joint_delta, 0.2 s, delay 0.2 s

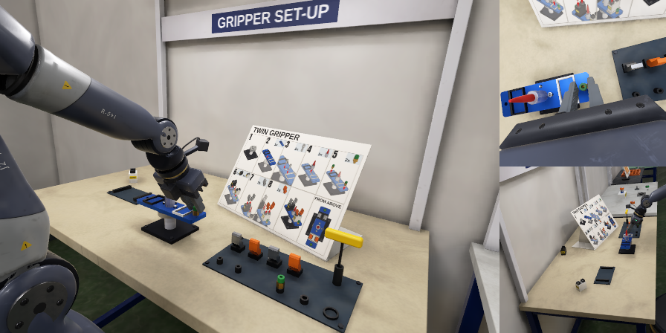R joints -3 -2 119 0 31 0, 423 20 98, 53 3 -84, 5 -100 -1, 20. Torso joints 406. Base. Camera -42 -423 373, 82 51 -26, 54 -84 5

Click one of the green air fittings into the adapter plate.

R501496488501516499500
